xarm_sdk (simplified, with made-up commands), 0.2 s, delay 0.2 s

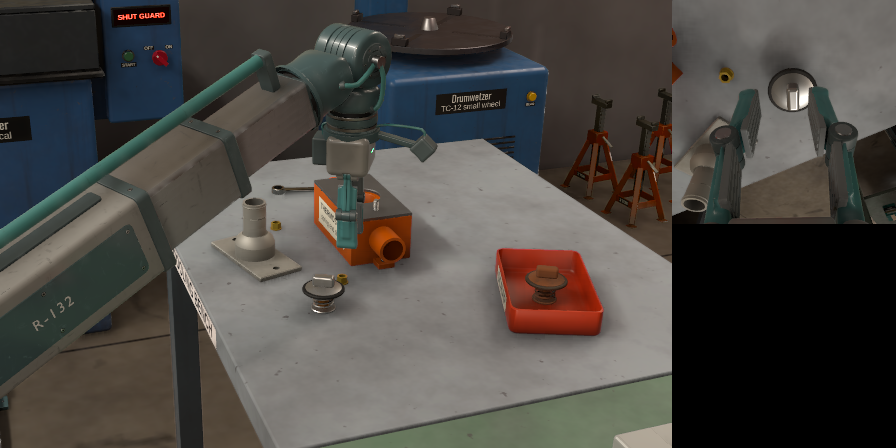R 610 280 115, 1 0 -100, -50 -87 0, 36. Base. Camera 197 -816 635, 31 86 -40, 94 -33 2
arm.set_servo_cartesian([609.7, 280.3, 115.1, -179.8, -0.4, -29.8])
arm.set_gripper_position(316)
base.move(0.0, 0.0, 0.0)

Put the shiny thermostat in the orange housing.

arm.set_servo_cartesian([576.3, 288.9, 101.7, -179.9, -0.1, -29.8])
base.move(0.0, 0.1, 0.0)
